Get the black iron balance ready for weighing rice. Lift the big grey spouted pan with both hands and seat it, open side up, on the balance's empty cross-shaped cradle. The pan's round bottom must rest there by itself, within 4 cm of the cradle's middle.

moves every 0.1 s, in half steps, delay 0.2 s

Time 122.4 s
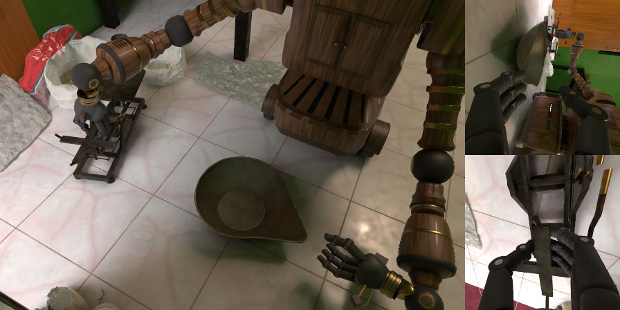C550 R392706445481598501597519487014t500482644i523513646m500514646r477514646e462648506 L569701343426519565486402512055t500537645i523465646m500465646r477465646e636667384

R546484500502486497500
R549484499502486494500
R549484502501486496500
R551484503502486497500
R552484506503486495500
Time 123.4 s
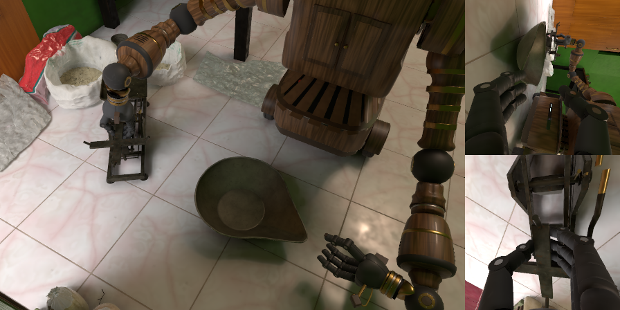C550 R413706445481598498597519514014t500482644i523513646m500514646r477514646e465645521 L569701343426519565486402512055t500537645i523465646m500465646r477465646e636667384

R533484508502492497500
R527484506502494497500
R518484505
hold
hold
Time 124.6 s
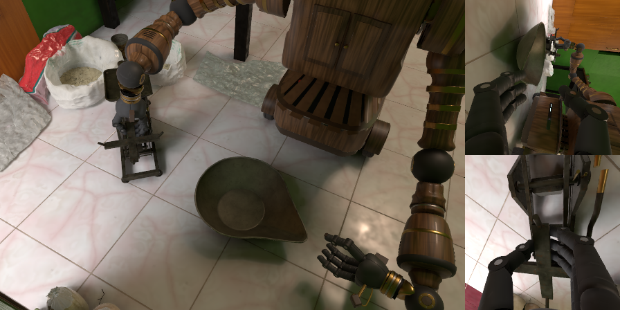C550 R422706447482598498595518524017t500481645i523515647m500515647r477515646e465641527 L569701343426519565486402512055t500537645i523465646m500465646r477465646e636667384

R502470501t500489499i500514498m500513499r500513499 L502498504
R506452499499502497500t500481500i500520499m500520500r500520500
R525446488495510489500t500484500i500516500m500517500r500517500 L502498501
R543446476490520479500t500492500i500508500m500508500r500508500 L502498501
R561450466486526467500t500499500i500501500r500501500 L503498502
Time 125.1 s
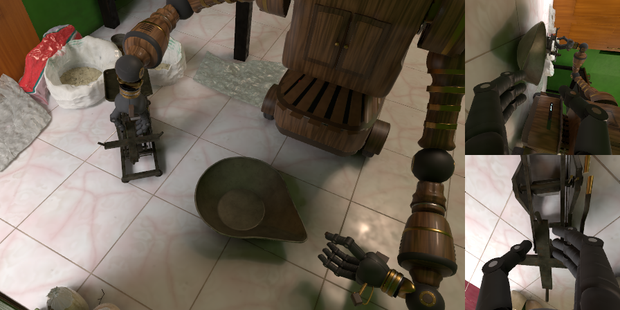C550 R423699447483598498596517524040t500470644i523528646m500528646r477528646e461635528 L570701343427519565486402513055t500537645i523465646m500465646r477465646e637668385

R573458462483530460500m500499500 L503498502498500499500
R581468462485532458500
R585478466487532455500 L502498501
R589490468488530453500 L502498501
R588500470488530453500 L502496501
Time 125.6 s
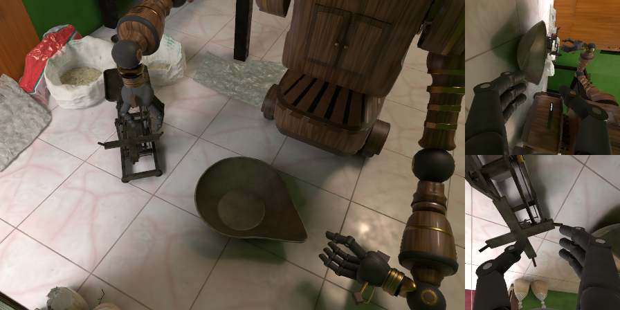C550 R441687438510599488599490499056t500463645i523536646m500536646r477536646e457626528 L570700344427520565485402514055t500537645i523465646m500465646r477465646e638668386

R587510471486532452500 L502496501
R586518476488532453500 L502498501499500497500
R581528480488534453500 L502498501
R574536482488538453500 L503498502
R563538489491538460500
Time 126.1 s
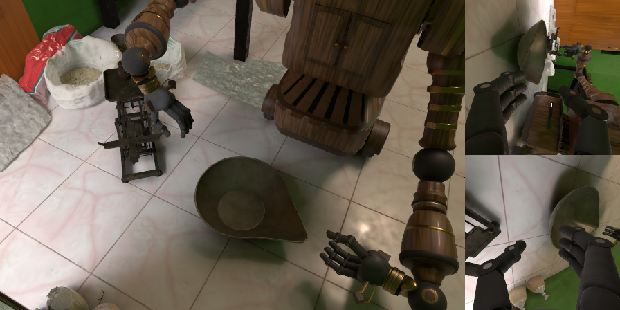C550 R465688430544584469582448475055t500463645i523536646m500536646r477536646e459628531 L571700344427521565484402514055t500537645i523465646m500465646r477465646e638669386

R549538495493536467500 L501498503
R536536500495530475500
R524530504497524483500 L502498501
R512516503498514492500
R503504502
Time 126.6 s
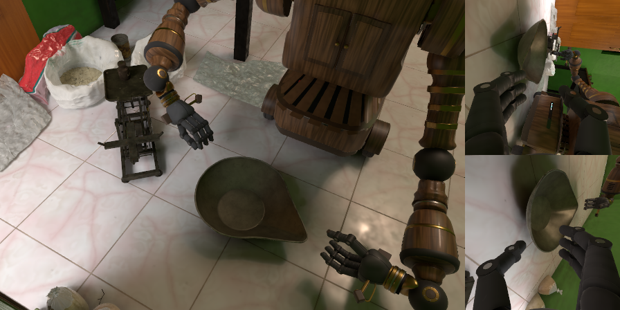C550 R481697426556563446547422458055t500463645i523536646m500536646r477536646e468636538 L571700345427521565484402514055t500537645i523465646m500465646r477465646e639669387

hold
hold
R508518491t500504500i500496500m500496500r500496500 L488512507t500496500i500504500m500504500r500504500
R517536482t500505500i500495500m500495500 L479526513t500495500i500505500m500505500r500505500
R523546477498502499500m500495500r500496500 L473534518t500495500
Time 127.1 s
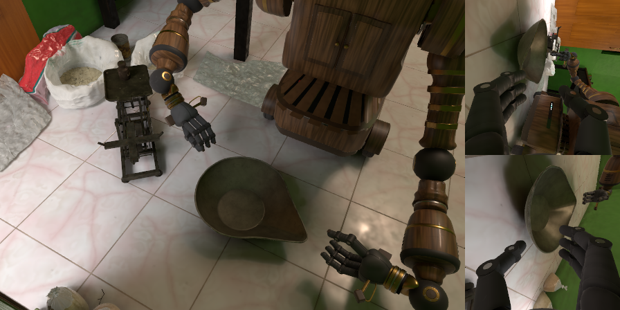C550 R483699427554560442541420456055t500463645i523536646m500536646r477536646e470637540 L571700345427521565484402514055t500537645i523465646m500465646r477465646e639669387

R522550474t500505500i500496500m500495500r500496500 L471536519498500499500t500495500i500505500m500505500r500505500
R522554474t500505500i500495500m500495500r500496500 L470538523t500495500i500505500m500505500r500505500
R523554477m500495500r500496500 L469538525t500495500i500505500m500505500r500505500
R522554478t500505500i500496500m500495500r500496500 L469540528t500495500i500505500m500505500r500505500
R519554479t500505500i500496500m500495500r500496500 L469538528t500495500i500505500m500505500r500505500
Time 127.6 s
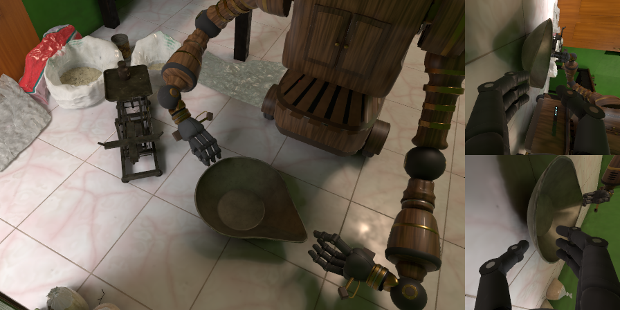C550 R488712421554560441541420456043t500469645i523530646m500529646r477530646e486659534 L564709349427522565483402514042t500531645i523471647m500471647r477471647e634670389

R517546482i500496500m500495500r500496500 L471534526t500495500i500505500m500505500r500505500
R516534484t500505500i500496500m500495500r500496500 L471526526t500495500i500505500m500505500r500505500
R513524487t500504500i500496500m500495500r500496500 L475516519t500495500i500505500m500505500r500505500
R508516491t500504500i500496500m500495500r500496500 L483512515t500495500i500505500m500505500r500505500
R503508495t500504500i500496500m500495500r500496500 Lt500495500i500505500m500505500r500505500
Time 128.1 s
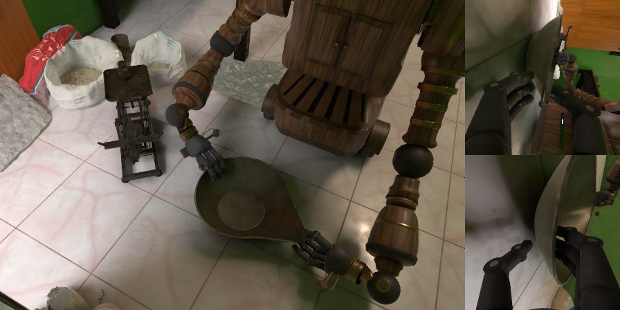C550 R494725415554560441541420456030t500475645i523524646m500522646r477524646e499671525 L556718357427522565484402514029t500524645i523478646m500478646r477478646e628672392

R501502498t500504500i500496500m500495500r500496500 Lt500495500i500505500m500505500r500505500
Rt500504500i500496500m500495500r500496500 Lt500495500i500505500m500505500r500505500
Rt500504500i500496500m500495500r500496500 Lt500495500i500505500m500505500r500505500
Rt500504500i500496500m500495500r500496500 L500500500t500495500i500505500m500505500r500505500
Rt500504500i500496500m500495500r500496500 Lt500495500i500505500m500505500r500505500
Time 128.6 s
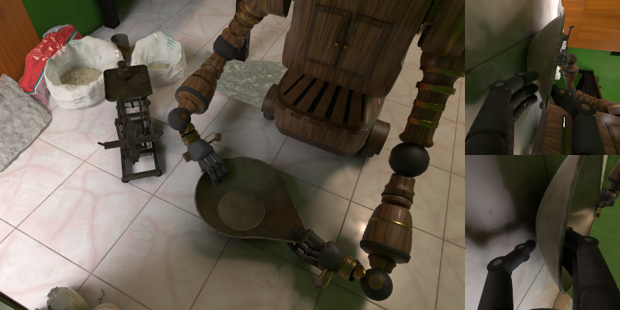C550 R495728414554560441541420456017t500480645i523518646m500515647r477519646e501673523 L554720359427522565483402514015t500518645i523485647m500485647r477485647e626672393

Rt500504500i500496500m500495500r500496500 Lt500495500i500505500m500499500r500505500
Rt500504500i500496500m500495500r500496500 Lt500495500i500505500m500499500r500505500
Rt500504500i500496500m500495500r500496500 Lt500495500i500505500r500505500
Rt500504500i500496500m500496500r500496500 Lt500495500
Rt500499500i500496500r500496500 Lt500494497i500503498m500505498r500503498
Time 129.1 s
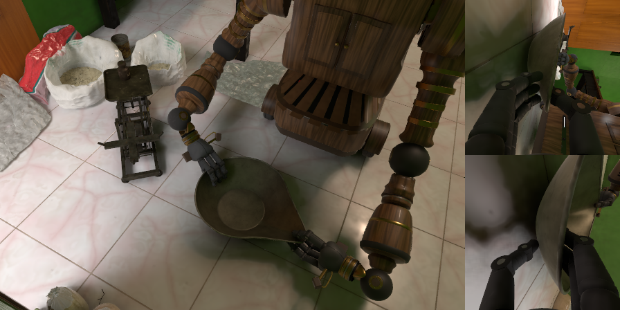C550 R495728414554560441541420456005t500485645i523513646m500508647r477513646e501673523 L554720359427522565483402514006t500511645i523492647m500487647r477492647e626672393

Ri500496500m500499500r500496500 Lt500485492i500507496m500510496r500508496
Ri500496500r500496500 Lt500480487i500510494m500514494r500512493
Rt500501500i500498500m500499499r500501500 Lt500481488i500508496r500512494
R500496500t500513495i500495498m500493497r500495498 L498494499t500477485i500510495m500515494r500514493
R494478501t500524488i500490495m500486494r500489495 L496476499t500475483i500511494m500516493r500515492
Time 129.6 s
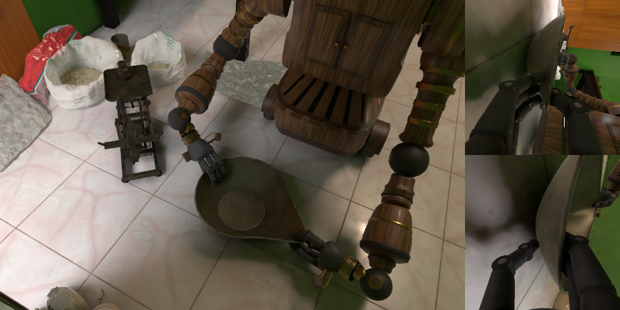C550 R495728414554560441541420456003t500485645i523507646m500506647r477509647e501673523 L554720359427522565483402515000t500507644i523497645m500489646r477494646e626672393

R486454503t500531481i500485492m500482491r500483492 L487452501t500474482i500512494m500517493r500516492
R472434503i500485492 L472434503502502501500i500513493
R458428505t500529482i500484492m500482490 L457428503
R444426508500502500500 L442426504
R435428512500504500500 L432428505502502501500
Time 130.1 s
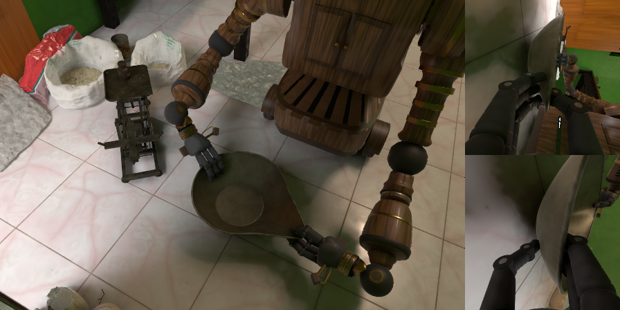C550 R492719414554560441541420456000t500489644i523506646m500504647r477507646e495669526 L550712359427523565483403515000t500506644i523497645m500489646r477495646e626674396

R428432514 L425432505501504503500
R425440515499504502500 L419438506501504503500
R420446516 L415444508502504501500
R418448518498504499500 L412448509
R416454518498504499500 L411452510502504501500
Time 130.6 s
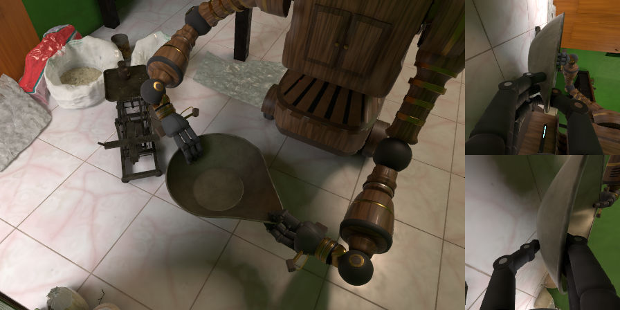C550 R474701417552561440540420454000t500489644i523506646m500504646r477507646e474650531 L531693361429522567483403515000t500506644i523497645m500489646r477495646e614671397

R415458520500504500500 L410456512
R415464523 L410462512500502500500
R417468524499504502500 L412468513499504502500
R421478524 L415476515
R430484523500502500500 L427484516502502501500
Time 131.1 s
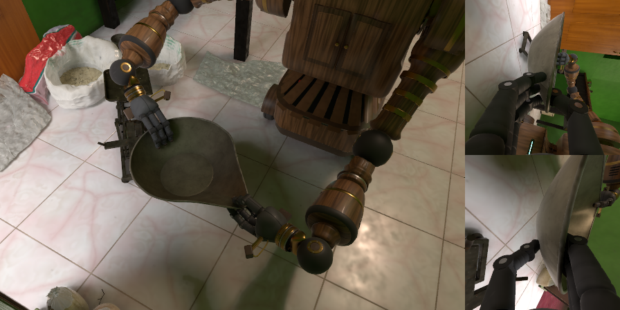C550 R451689423551560438538420453000t500489644i523506646m500504646r477507646e462632531 L507681364431522569483403515000t500506644i523497645m500489646r477495646e596661394

R458492513 L457492510
R487496506
hold
L501498498
hold
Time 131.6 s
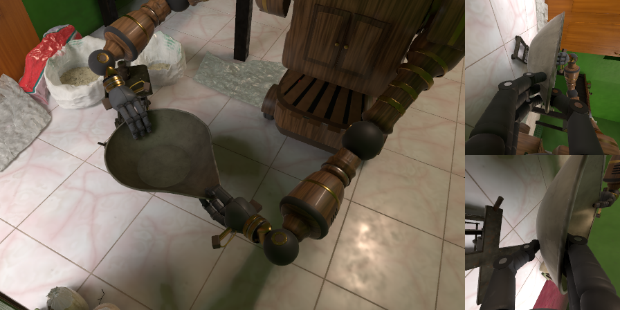C550 R437686427550560437537420453000t500489644i523506646m500504646r477507646e459630529 L492678367433522571484403515000t500506644i523497645m500489646r477495646e586651390

R499498502 L498498499
R486500507 L485500504
R469502513500502500500 L471502512
R463510519 L464508517
R464516522 L463516516
R471518519 L470518516
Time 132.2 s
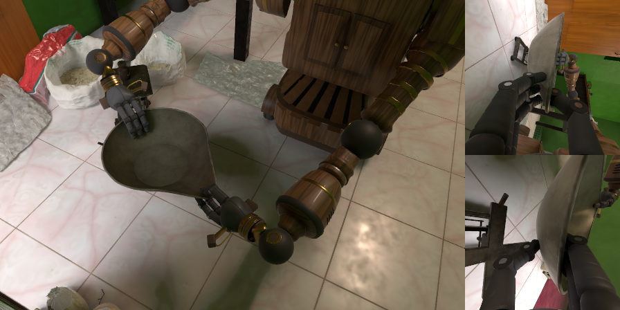C550 R434686428549560437537420452000t500489644i523505646m500504646r477507646e459630528 L488678369433522571484403516000t500506644i523497645m500489646r477495646e584648389

R481514514 L482512512
R492510509t500528484i500485492m500481490r500483492 L493510507500500500500
Li500510495m500517492r500517491
R501504503
hold
